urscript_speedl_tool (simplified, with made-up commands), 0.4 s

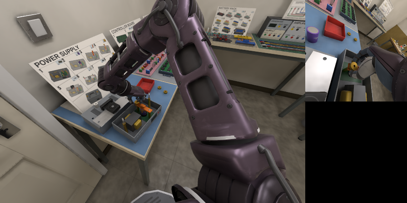R -76 402 389, 0 100 0, 81 0 58, 27, tips 12 20 104, 20 59 105, 6 59 105, -8 34 55, -18 33 50. Base. Head -31 46. Camera 483, 0 72 70, 100 0 0

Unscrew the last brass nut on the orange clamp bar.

speedl(in_tool([0.001, -0.001, 0.000, 0.00, 0.00, -0.02]), a=5)
rq_move(195)
set_thumb([0.000, 0.011, 0.000])
set_index([0.000, -0.009, 0.000])
set_middle([0.000, -0.010, 0.000])
set_ring([0.000, 0.000, 0.000])
set_little([0.000, 0.000, 0.000])
set_base([0.000, 0.000, 0.000])
set_head([0.00, 0.00])
